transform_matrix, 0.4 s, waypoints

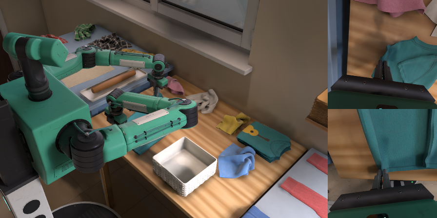R 388 91 48, -3 15 -99, 10 -98 -16, 4. L 714 149 72, -2 10 -99, 9 -99 -10, 3. Base. Camera -236 -946 1114, 53 58 -62, 74 -68 0
right matrix: 0.995 0.099 -0.028 0.388 0.102 -0.983 0.155 0.091 -0.012 -0.157 -0.988 0.048; gripper: 0.004
left matrix: 0.996 0.093 -0.016 0.714 0.094 -0.990 0.102 0.149 -0.006 -0.103 -0.995 0.072; gripper: 0.003
base: 0.000 0.000 0.000

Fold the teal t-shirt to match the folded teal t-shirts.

right matrix: 0.995 0.094 -0.045 0.390 0.103 -0.952 0.287 0.069 -0.016 -0.290 -0.957 0.068; gripper: 0.005
left matrix: 0.995 0.093 -0.020 0.718 0.095 -0.976 0.197 0.112 -0.001 -0.198 -0.980 0.109; gripper: 0.000
base: 0.001 0.000 0.000
